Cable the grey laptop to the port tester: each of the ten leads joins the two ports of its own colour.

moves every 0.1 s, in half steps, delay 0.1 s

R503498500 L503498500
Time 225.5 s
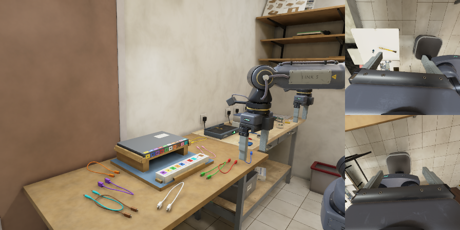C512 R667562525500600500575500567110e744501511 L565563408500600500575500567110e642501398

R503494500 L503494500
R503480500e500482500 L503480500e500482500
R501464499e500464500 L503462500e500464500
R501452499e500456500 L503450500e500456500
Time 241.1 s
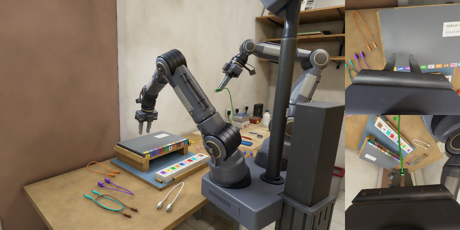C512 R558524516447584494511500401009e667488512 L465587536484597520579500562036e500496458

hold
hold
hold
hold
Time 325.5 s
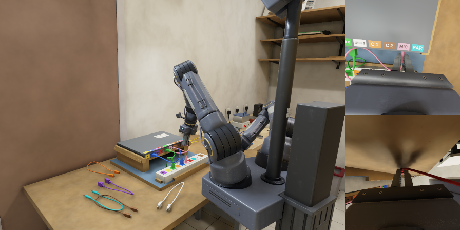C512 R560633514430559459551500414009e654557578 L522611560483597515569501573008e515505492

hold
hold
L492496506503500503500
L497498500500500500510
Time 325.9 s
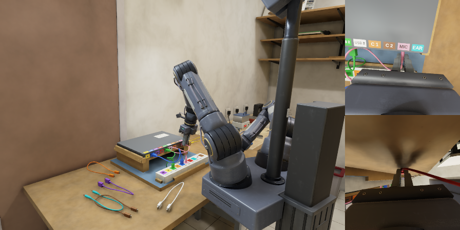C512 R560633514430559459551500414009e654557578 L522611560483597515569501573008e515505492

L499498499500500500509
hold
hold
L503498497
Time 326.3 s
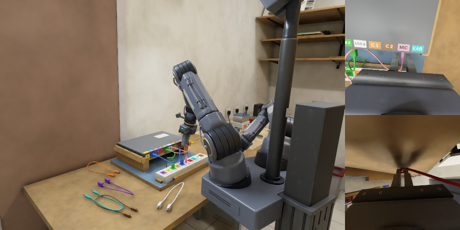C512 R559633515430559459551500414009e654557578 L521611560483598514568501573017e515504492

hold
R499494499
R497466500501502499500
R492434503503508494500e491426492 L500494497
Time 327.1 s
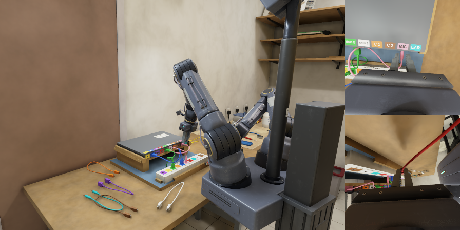C512 R555616518434570474534497406009e646534574 L522605560483597514569501573017e515502489

R467438521508540471500e439376419 L474444487500502500500
R471426519506540473500e468412432 L463458481501504501500
R478418515505538474500e490446452 L445474473501504501500
R488410510502534477500e503460459 L432482470501506501500
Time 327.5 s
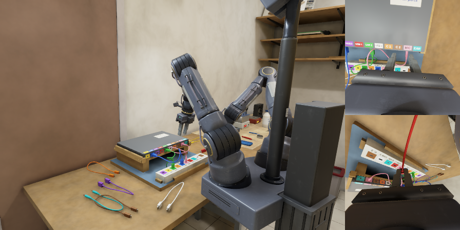C512 R547598524449586499499498400009e633504556 L514593556483597515570501571035e512497479

R499396504501528484500e523460458 L422486466501506501500
R508384500500524492500e540462455 L417488460501506501500
R513376498500522494500 L412488459501506501500
R510378501498520496500 L414488460503506500500
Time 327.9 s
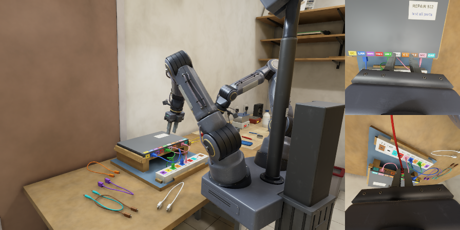C512 R546578525458590509480500402009e638497549 L499590550483597517573501569035e507496471

R502376507499518499500 L411488460500506500500
R488382513500516503500 L412488462500508500500
R471386522503516506500 L412488462501508501500
R454390531505514510500 L420488463501506501500
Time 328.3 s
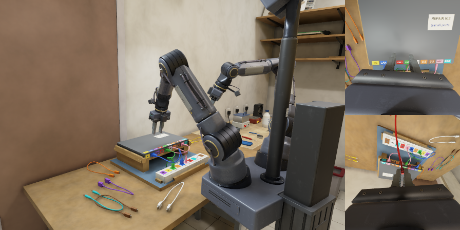C512 R546551526460591514467500406009e644492540 L479588542484597519576500565035e502496462

R435400540506512514500 L435490470501504501500
R422412548508510515500 L458492480
R413420552509508520500 L481496491
R407426555509506522500
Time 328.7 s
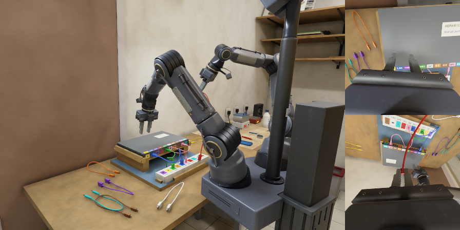C512 R533529534455587521459500409009e634492541 L465586536484597520578500562035e499497457

R404434558512504525500
R402442561514502526500
R403450563514502529500
R410460561514500529500
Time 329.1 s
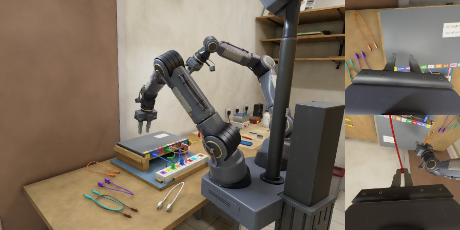C512 R512514548442576529456500410009e619495543 L464586536484597520578500562035e499497457

R418470558514500529500
R427478552514498526500
R436484547512498525500
R449490540511498521500
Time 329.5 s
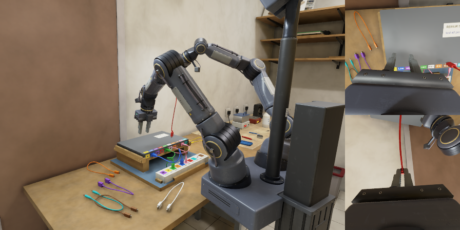C512 R493508560428560535456500410009e609499545 L464586536484597520578500562035e499497457

R461492530509498517500
R474494522505498513500e482520513
R484496515503498508500
R492498509503500506500
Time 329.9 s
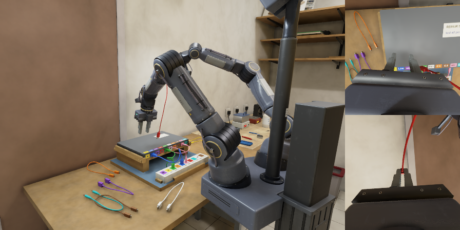C512 R483506567421549538457500410009e604503547 L464586536484597520578500562035e499497457

hold
hold
hold
hold
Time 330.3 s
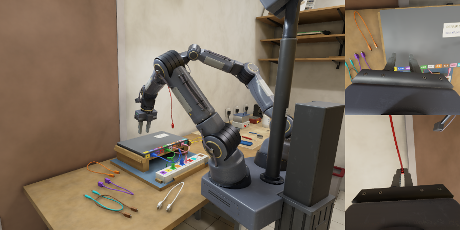C512 R482506569420546538457500410009e603504548 L464586536484597520578500562035e499497457

hold
hold
R506500500 L506498500
hold
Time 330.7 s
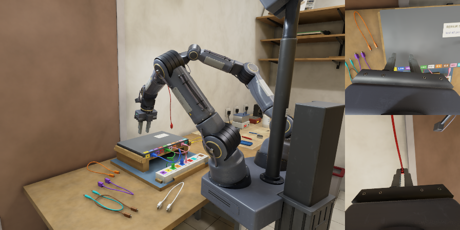C512 R482506569420546538457500410009e603504548 L464586536484597520578500562035e499497457

hold
hold
hold
hold
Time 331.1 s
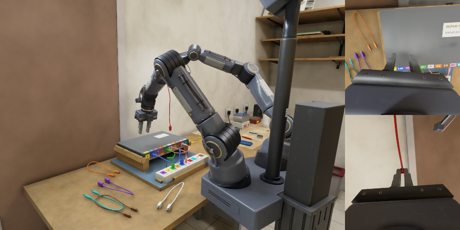C512 R482506569420546538457500410009e604504548 L464586536484597520578500562035e499497457

hold
hold
hold
hold
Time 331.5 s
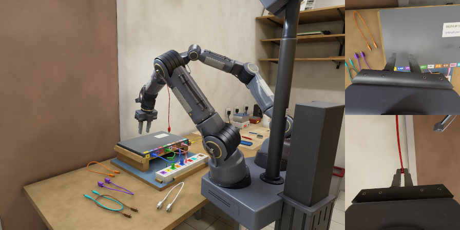C512 R482506569420546538457500410009e604504548 L464586536484597520578500562035e499497457

hold
hold
hold
hold
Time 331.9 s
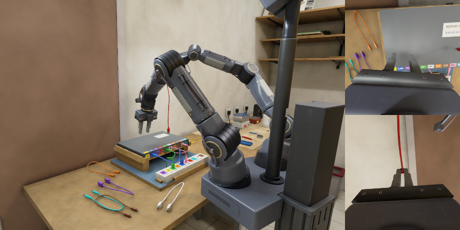C512 R482506569420546538457500410009e604504548 L464586536484597520578500562035e499497457

hold
hold
hold
R533518506494504495500
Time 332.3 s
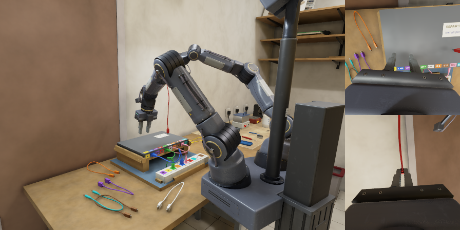C512 R482506569420546538457500410009e604504548 L464586536484597520578500562035e499497457

R561540514490508488500
R586556520488510483500
R597564519485512481500
R601572521482516478500
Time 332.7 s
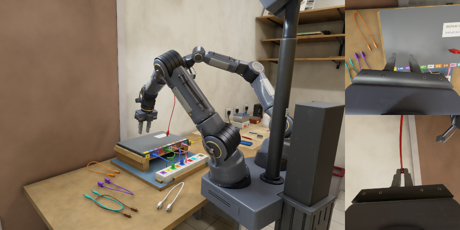C512 R493514571426554539452498412009e613502550 L464586536484597520578500562035e499497457

R598576521482516475500e557496509 L506498503500498500500
R597580519481516474500e550500511 L522500518500482500500
R595582518481516474500 L541500535500462500500e511502541
R595586518479518472500 L560498553499444501500e520502560
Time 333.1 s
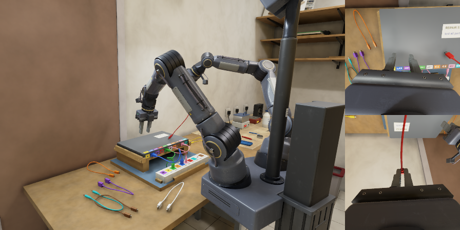C512 R514531576441571538442496419009e627500551 L466586537483597519575500566035e499497458

R591586514478518471500 L567498560499432501500
R590592513476520470500 L576498565501426501500
R585588511478520471500 L576498563501426501500
R571572506482516475500 L576498563500428500500
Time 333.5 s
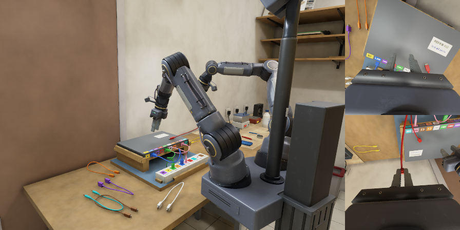C512 R534551579463587532430497428009e634500552 L480586550476597509536501593035e506498474

R553554505487512482500 L573498560501430499500
R534534502491508489500 L563500550503440500500
R517516499496504493500 L545500537501456501500
R507504498 L528498520500472500500
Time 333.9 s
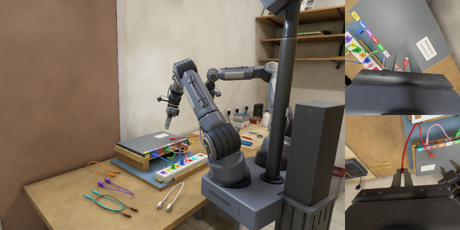C512 R546563581479595524423499436009e636501554 L496586563474597496485500599035e516503491

L516498512500484500500
R500498497500500500500
hold
hold
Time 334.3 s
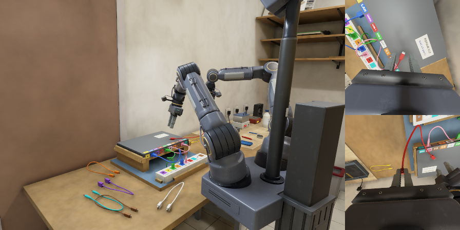C512 R547564581480595524423500436009e636502554 L500586567475596492471500596035e520506497

hold
hold
R498498496 L498500496
hold
hold
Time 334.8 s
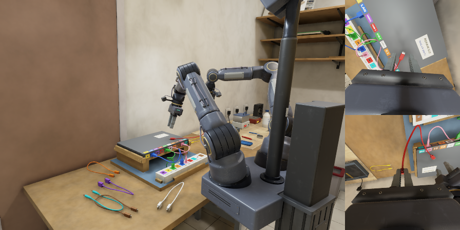C512 R547564581480595524423500436009e636502554 L499586567475596492471500596035e519506496

L500498497
hold
L501502499500502500497
L508518500500516500500
L518538501500534500500
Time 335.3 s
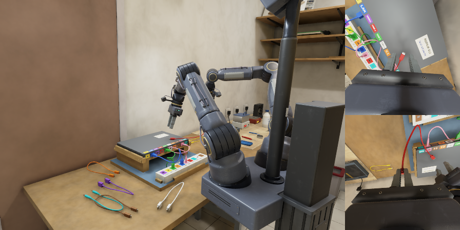C512 R547564581480595524423500436009e636502554 L499587567475596493473500596035e519506496

L524556503501546499500
L526564505501546499500e486514506
L518556501500532500500e488518510
L508540500500514500500
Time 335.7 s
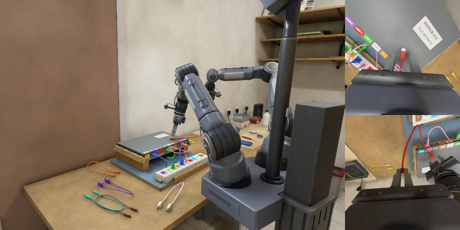C512 R547564581480595524423500436009e636502554 L504600568474597501505501600033e518507497

L503522500
L500510497500500500467
L500504497
hold
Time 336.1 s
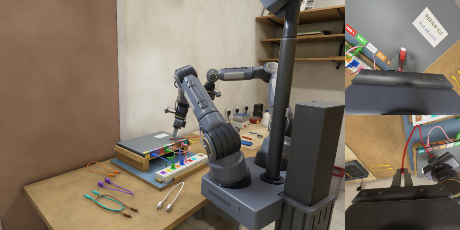C512 R547564581480595524423500436009e636502554 L505604568474597502508501600015e517509498

hold
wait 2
R503514476487516505500 L488480492501506499500
R507528449473532511500 L474464484501514499500
R510538427465546514500 L451470470500528500500
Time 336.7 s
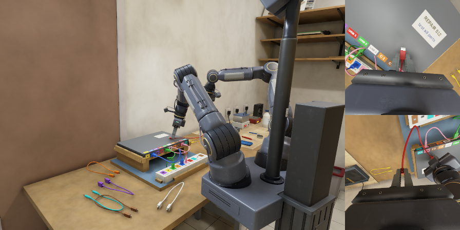C512 R547567577480596519418494443009e636502554 L503602567475597503512500599015e516508497

R511544418458552516500 L431488460500540500500
R507548413455554513500 L419496455500544500500
R501550411452558510500e510508510 L415498453500546500500
R496550408451558506500 L416498455500546500500
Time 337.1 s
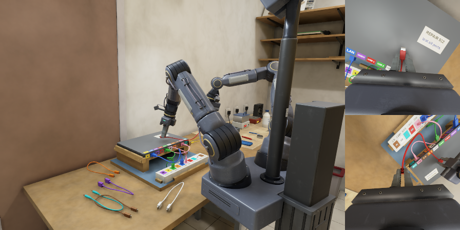C512 R549577560473596499405473484009e640501552 L488599559477597510540500592015e508504486

R487550408449556505500 L421498456500544500500
R476548412449554499500 L435496464501538501500
R463544422449552496500 L457496476501526501500
R450546428447552492500 L477498487499514501500
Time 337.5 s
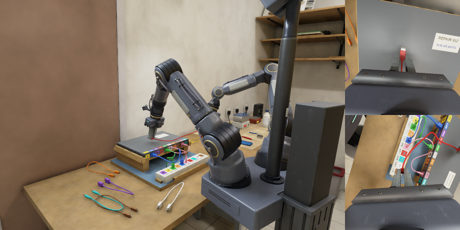C512 R544588541466591475410476536009e638504556 L472599551481597517566500575015e498504474

R440546441452548490500
R445560459462536491500
R460570482477522495500
R476564497490510499500 L503498497
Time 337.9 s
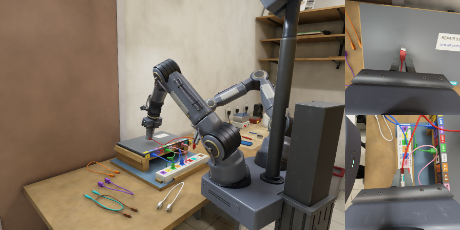C512 R532600530461582458425498566009e625513564 L470599550481597517569501573015e496504472

R489546503
R496530504
R500514503
R501506501500500500500
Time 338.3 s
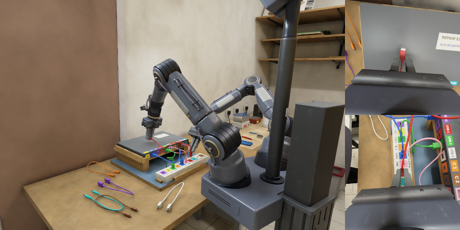C512 R529610530460581457427500568009e619521568 L470599550481597517568501573015e497504472

hold
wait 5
R503498500 L503498500
L504498501
hold
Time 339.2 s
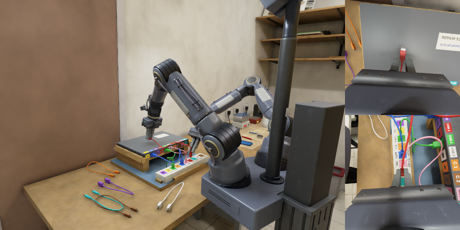C512 R529610531460581457427500568009e619522568 L470599550481597517568501573015e497504472

hold
hold
R499502499
R496506499
R497510497
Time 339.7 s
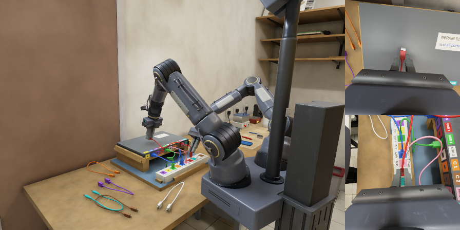C512 R529610531460581457427500568009e618522568 L470599550481597517568501573015e497504473

R500512497
R501516499
R501518499
R501512499
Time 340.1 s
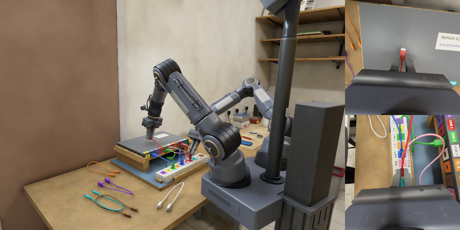C512 R529614531460581457427500568009e617524569 L470599550481597517568501573015e497504473

R503510500
hold
hold
hold
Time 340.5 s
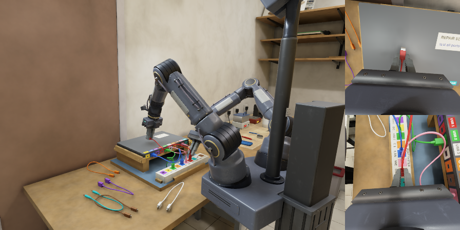C512 R529614531460581457427500568009e617524569 L470599550481597517568501573015e497504473

R501510499
R503514500
R503518500
R503518500
R504522498
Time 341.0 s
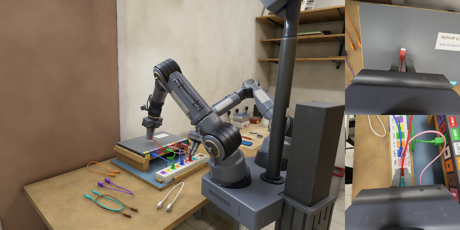C512 R529615531459580457427500568009e617525570 L470599550481597517568501573015e497504473

R503524497
hold
hold
R503508497501500499500
R503502497500500500512
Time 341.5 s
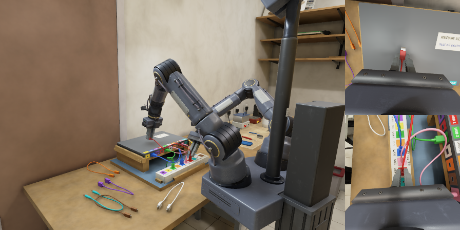C512 R529616531459580457427499569009e617526570 L470599550481597517568501573015e497504473

R503500497
hold
hold
hold
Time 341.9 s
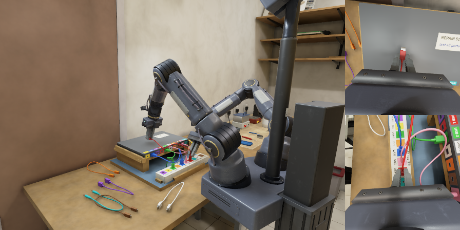C512 R529616531459580457427499569011e617526570 L470599550481597517568501573015e497504473

hold
L504498496
L521498481e501494484
R503494500 L538498465501500501500
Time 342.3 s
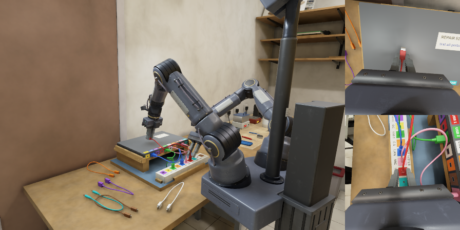C512 R529616531459580457427500568021e617526570 L471599550481597517568501573015e497504472

R503466500 L552496450503500503500
R506436503 L562494443
R507408504 L567496437501500501500
R507396507 L566498438502500504500
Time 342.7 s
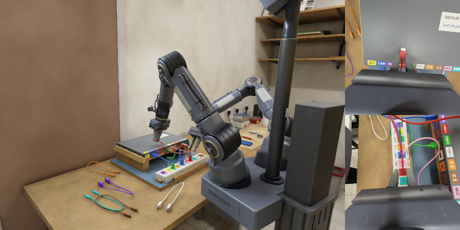C512 R530607532459580457427499569021e620522568 L482598538479596519568500573015e501497464

R510390515500502500500 L566500438
R517394529500506497500 L563506444501500501500
R526414554500512494500 L544528462501502501500
R535436579498518493500 L522550479
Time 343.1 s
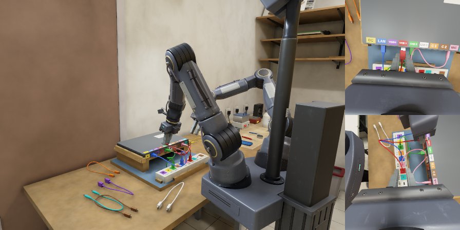C512 R533582539459581459431501572021e632509561 L496601525477595521569501573015e509491457

R541456596500522492500 L505550494
R543468600501524490500 L499536501
R543472603501526490500 L499522501
R543474600500526492500 L500510500
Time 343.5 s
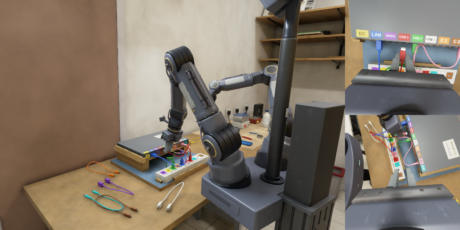C512 R541574558458584466443505582021e639506558 L497609525477595520569501572015e508493462

R544472602501526490500
R543472598501524490500
R537478584500520492500
R527484561501514493500
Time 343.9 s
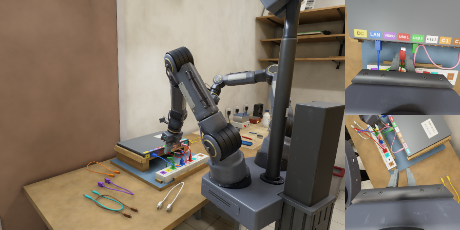C512 R551568580458587474460508591021e643505556 L497610525477595521569501572015e508493464

R515490536501508496500
R508494518500506497500
R504498507
hold
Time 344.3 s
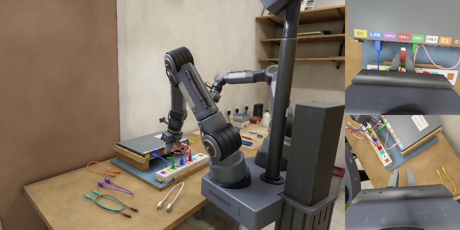C512 R554567588459588476466510594021e642506557 L497610525477595521569501572015e508493463

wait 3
R500498497
hold
R500498497
hold
hold
L493502504
L485504510
